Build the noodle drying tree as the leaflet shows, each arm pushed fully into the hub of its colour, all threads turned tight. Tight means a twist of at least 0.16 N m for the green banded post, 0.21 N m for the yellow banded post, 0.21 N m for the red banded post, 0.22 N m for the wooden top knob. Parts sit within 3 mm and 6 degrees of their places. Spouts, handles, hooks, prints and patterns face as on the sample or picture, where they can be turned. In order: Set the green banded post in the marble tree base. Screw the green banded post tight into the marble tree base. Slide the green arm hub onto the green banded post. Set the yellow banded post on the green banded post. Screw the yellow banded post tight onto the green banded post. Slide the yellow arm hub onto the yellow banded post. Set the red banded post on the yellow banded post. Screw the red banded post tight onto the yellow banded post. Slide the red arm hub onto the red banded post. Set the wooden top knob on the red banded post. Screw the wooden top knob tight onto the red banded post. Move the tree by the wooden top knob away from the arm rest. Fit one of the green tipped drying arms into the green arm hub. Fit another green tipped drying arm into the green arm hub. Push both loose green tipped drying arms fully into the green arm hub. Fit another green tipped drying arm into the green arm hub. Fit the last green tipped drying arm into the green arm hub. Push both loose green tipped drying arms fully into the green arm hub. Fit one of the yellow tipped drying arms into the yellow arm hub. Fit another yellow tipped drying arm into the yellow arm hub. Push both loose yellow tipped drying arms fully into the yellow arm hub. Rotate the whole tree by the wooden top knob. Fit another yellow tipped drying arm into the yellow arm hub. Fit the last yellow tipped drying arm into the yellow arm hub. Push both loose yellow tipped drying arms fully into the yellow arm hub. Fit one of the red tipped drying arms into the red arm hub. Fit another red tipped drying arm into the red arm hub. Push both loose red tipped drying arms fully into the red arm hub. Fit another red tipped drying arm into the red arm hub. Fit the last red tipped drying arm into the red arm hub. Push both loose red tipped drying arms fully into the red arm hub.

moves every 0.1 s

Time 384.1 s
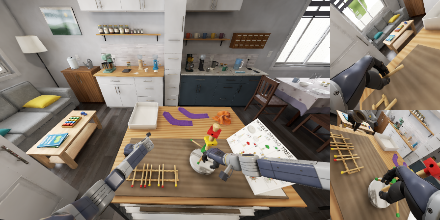C537 R562651327496600507448492585026t515527624i524567625m506567625r490540566l479540559e623550264 L440682360484599505594517472005t515463624i524442625m507443625r490458556l478458551e439624279 E500537

B505530488
B503522491
B502513495
hold
hold
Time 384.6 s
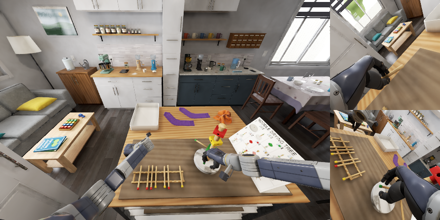C537 R562651327496600507448492585026t515527624i524567625m506567625r490540566l479540559e624550264 L440682360484599505594517472005t515463624i524442625m507443625r490458556l478458551e440624279 E500537

hold
hold
hold
hold
R487505499500508500500 L502491499500504500500
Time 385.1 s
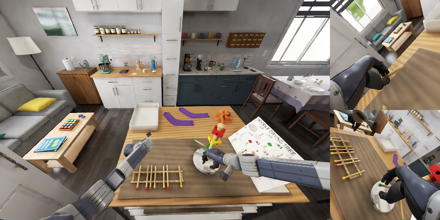C537 R561652327496600507448492585026t515527624i524567625m506567625r490540566l479540559e622550264 L439682360483598505594517472005t515463624i524442625m507443625r490458556l478458551e438624280 E500537

R478511500501517500500t501501500i500499500 L509480498500509500500
R470516500502524500500m500499500 L516469498500515500500
R466519500502530500500m501500500e485585509 L520461498500519500500
R464521500502534499500t500505499i500498500m500498500r500500499e470586518 L522456498500521500500
R465522501502535499500t500502500m500498500r499500500 L523454499500523500500
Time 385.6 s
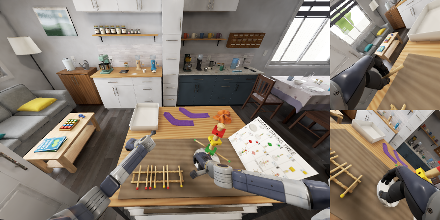C536 R546661328500599511493490599023t515528624i524566625m506567625r490540566l479540559e617587268 L449664360485598509582518446005t515463624i524442625m507443625r490458556l478458551e434627275 E500537

R467523502502535499500t500504499 L522456499500522500500
R470523501502535499500t500500501i500499500m500498500e440563514 L519460499500519500500
R474523500502534499500t500503499i500498499e438551511 L515469499500515500500t502488496i499505499m499504499
R478523500501534499500t500500501i500498500m500498500e437541506 L511478498500511500500
R482523500501535499500t500503499i500497499e438531505 L506488498
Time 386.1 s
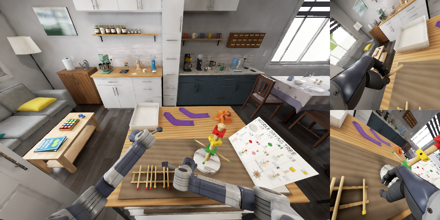C537 R532673329508599510555487582017t515532624i524563625m506564625r490540566l479540559e586620273 L459645359489598514560518422005t515462624i524442625m506442625r490458556l478458551e432626275 E500537

R485523500502535498500t500500501i500499500e442519509
R488523501502534498500t500503499m500498500e448509514 L500500500500500499500
R490522502501533499500t499500500i500499500e452501517
R493522502501533499500t500503499i500499500e456495517
R496520502502532499500t500499500e459491516
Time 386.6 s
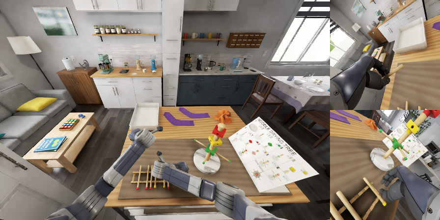C537 R526686330516599504594483531013t515533624i524561625m506561625r490540566l479540559e558624280 L460644360490599514559517421005t515462624i524442626m506442625r490458556l478458551e432626275 E500537

R499516501502526500500t500502500m500499500
R500511500501518500500t500506499i499498500m500497499r500500498l500500498
R501506500500510500500t501510497i499496499m500495498r500500497
Rt500497501i500500501m500501501r501500500l500499501
Rl500500502
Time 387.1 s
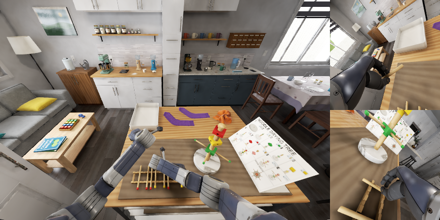C537 R526692330518598500598482502003t516540622i523559625m506558624r490540564l479539558e547621284 L460644360490599514559517421005t515462624i524442626m506442625r490458556l478458551e433626275 E500537

Ri501502501m500503501r500500502
Rl500500501
Lt501489497i499506498m500505498
R501499499
R502499499 L502499499
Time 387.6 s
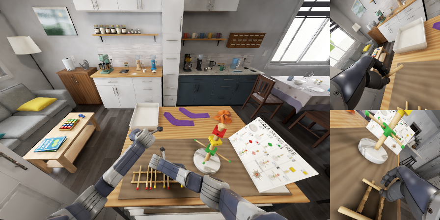C537 R526692330518598500598482502013t515533625i524561626m506561625r490540566l478539560e547621284 L460644360490599514559517421005t515462625i524442626m506442625r490458556l478458551e432626275 E500537

hold
L501499498
R501500499
hold
R501503499
R502510499
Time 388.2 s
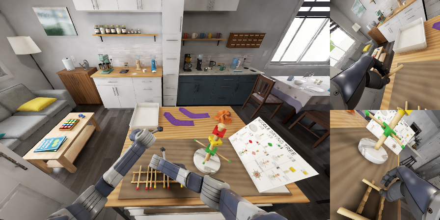C537 R526693330518598500598482502013t515533625i524561626m506561625r490540566l478539560e547622284 L460644360490599514559517421005t515462625i524442626m506442625r490458556l478458551e433626275 E500537

R503516499
R502517499
R501513499
hold
R501501498
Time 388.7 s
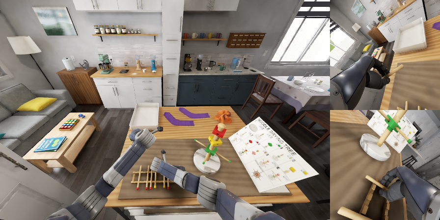C537 R527700330518598500598482502013t515533625i524561626m506561625r490540566l478539560e544621283 L460644359490599514559517421005t515462625i524442626m506442625r490458556l478458551e433626275 E500537

Rt500504500i500496500m500497500
Rt500506500i500494500m500496500
R500499499t500506500i500494500m500496501
Rt500501499i500497499m500495500
Rt500504498i499497498m500499499l501500499
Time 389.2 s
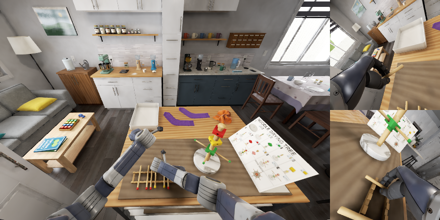C537 R527700330518598500598482502007t515535625i525557626m506557626r490540566l478539560e544621283 L460644360490599514559517421005t515462625i524442626m506442625r490458556l478458551e433626275 E500537

Rt501509497i499495498m500498498r500500498l501500498
Rt501515495i498495498m500497497r500500497l501500497
Rt502514496m500495498
Rt501512496i498494498r500500497l501500497
Rm499495498r500500497
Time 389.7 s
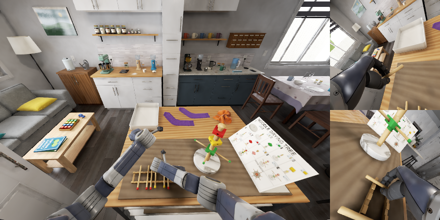C537 R527700330518598500598482502004t515538624i523556625m507558625r490540563l479539557e544621283 L460644360490599514559517421005t515462625i524442626m506442625r490458556l478458551e433626275 E500537

Rt501510497i499493498m499494497l501500498
Rr500500497l500500498
Rm500499499l500500498
Rt501505498r500501497l500500498
Rt500498502i501498501m501499502r500500507l500500506
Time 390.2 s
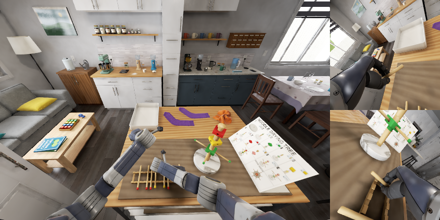C537 R527700330518598500598482502000t515544622i523553625m506554623r490540559l479539553e544621283 L460644360490599514559517421005t515462625i524442626m506442625r490458556l478458551e433626275 E500537

R501499499t500491502i501504501m501506502
R501492499t500489502i501508501m500507502r499502505l500501504
R501484499i500509500r500500502l500500501
R501481499i500505500m500503500r500500501
R501483499
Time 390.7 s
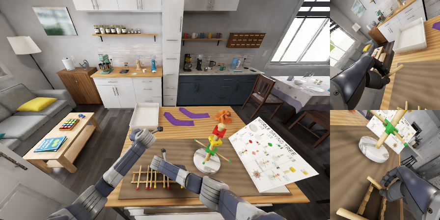C537 R527695330518598500598482502013t515533625i524561626m506561625r490540566l479539559e547622283 L460644360490599514559517421005t515462625i524442626m506442625r490458556l478458551e433626275 E500537

R501489498
hold
R500499499 Lt500490496m500506498
hold
hold
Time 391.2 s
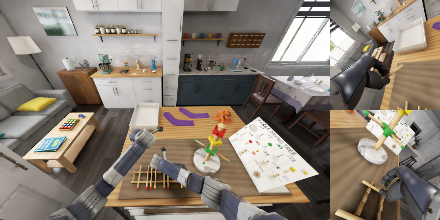C537 R527692330518598500598482502013t515533625i524561626m506561625r490540566l479539559e548622283 L460644360490599514559517421005t515462624i524442625m507442626r490458556l478458551e433626275 E500537

hold
R500508498501499501500
R500516496
R501518496
R501515498
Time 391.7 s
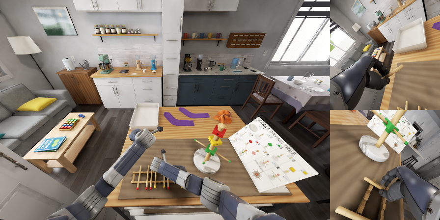C537 R527698329517599501599483503013t515533625i524561626m506561625r490540566l479539559e546623282 L460644360490599514559517421005t515463624i524442625m507442626r490458556l478458551e433626275 E500537

R500509499
hold
hold
Rt500505500i500495500m500496500
Rt500506500i500494500m500495500
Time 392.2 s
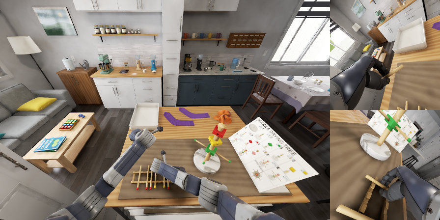C537 R527700329517599501599483503009t515535625i524559626m506559625r490540566l479539559e545622282 L460644360490599514559517421005t515463624i524442625m507442626r490458556l478458551e433626275 E500537

Rt500506500i500494500
Rt500502499i499498499m500499500
Rt500506498i499496499m500498499r500500499
Rt501511496i498495498m499496498r500500497l500501498
Rt501513496i499494498m499495498l501500497
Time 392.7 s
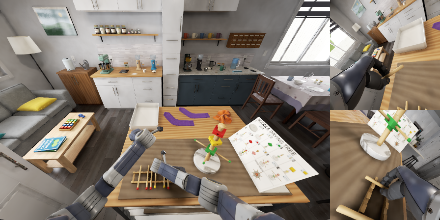C537 R527700329517599501599483503006t515536624i524556626m506557625r490540565l478539558e545623282 L460644360490599514559517421005t515463624i524442625m507442626r490458556l478458551e433626275 E500537

Rr500500497l501501497
Ri499493497m500494497r500500497l501501498
Rt502512496r500500497l501500498
Rr500500497l500500498
hold
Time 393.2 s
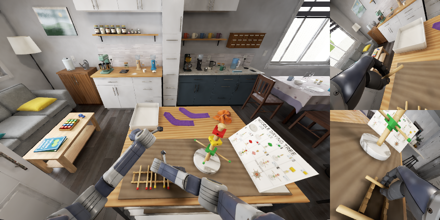C537 R527700329517599501599483503005t515537624i524556625m506557625r490540560l479540554e545623282 L460644360490599514559517421005t515463624i524442625m507442626r490458556l478458551e433626275 E500537

Rr500500497l500500498 Lt502490497m499506497
R501498499
R501488499i499494498r500501498l500501498
R502477498e513499503
R507471498500497500500
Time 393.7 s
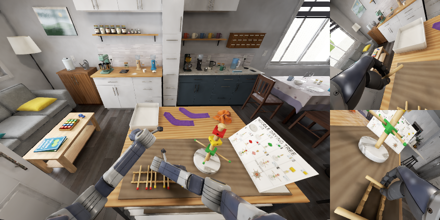C537 R527695329517599501599483503005t515537624i524556625m506557625r490541558l479541552e548623282 L460644360490599514559517421005t516463624i524442625m506443625r490458556l478458551e433626275 E500537

R514468498500493500500i498494498r499501499l500501499
R524462497499488500500
R533456496499484500500
R538453496500483501500r500501499e549503479
R538452496500482501500e549497481 L502499499
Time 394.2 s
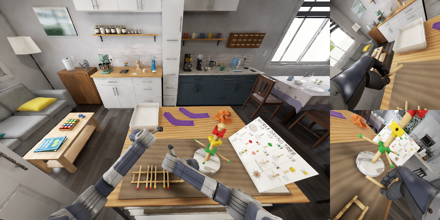C537 R542671328514599505595485529005t515537624i524556625m506557625r490542556l478542551e570626274 L460644360490599514559517421005t516463624i524442625m506443625r490458556l478458551e432626275 E500537

R538452496499481500500e547493482 L511499498502502501500
R538452496499481499500e546488483 L523498497503504502500e504498506
R538452496500482500500e546482484 L537498496504507503500e508496510
R538452496500482500500e546477483 L547497495505508503500e514495512
R538452496499482500500e544475480 L553497494506509503500e518495513
